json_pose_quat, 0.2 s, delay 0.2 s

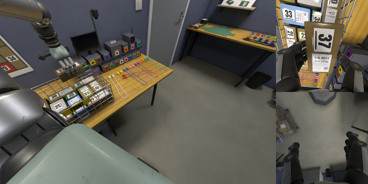R 438 -306 394, 0 1 -100, 48 88 0, 126, tips 0 -75 145, 23 74 147, 0 74 147, -23 74 147. L 370 670 241, 0 0 -100, 23 97 0, 72, tips 0 45 145, 23 -45 147, 0 -45 146, -23 -44 147. Base. Head 29 49. Camera 121 37 614, 58 32 -75, 48 -88 0
{"right": {"position": [0.438, -0.306, 0.394], "rotation": [0.002, -0.248, -0.969, -0.002], "gripper": 0.126, "thumb": [0.000, -0.075, 0.145], "index": [0.023, 0.074, 0.147], "middle": [0.000, 0.074, 0.147], "ring": [-0.023, 0.074, 0.147]}, "left": {"position": [0.370, 0.670, 0.241], "rotation": [0.001, -0.118, -0.993, 0.000], "gripper": 0.072, "thumb": [0.000, 0.045, 0.145], "index": [0.023, -0.045, 0.147], "middle": [0.000, -0.045, 0.146], "ring": [-0.023, -0.044, 0.147]}, "base": [0.000, 0.000, 0.000], "head": [0.500, 0.849]}

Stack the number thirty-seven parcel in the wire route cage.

{"right": {"position": [0.439, -0.305, 0.395], "rotation": [0.002, -0.248, -0.969, -0.001]}, "left": {"position": [0.370, 0.671, 0.241], "rotation": [0.000, -0.118, -0.993, 0.001], "gripper": 0.057, "thumb": [0.000, 0.031, 0.143], "index": [0.023, -0.038, 0.146], "middle": [0.000, -0.038, 0.146], "ring": [-0.023, -0.036, 0.146]}, "base": [-0.013, 0.002, -0.078]}
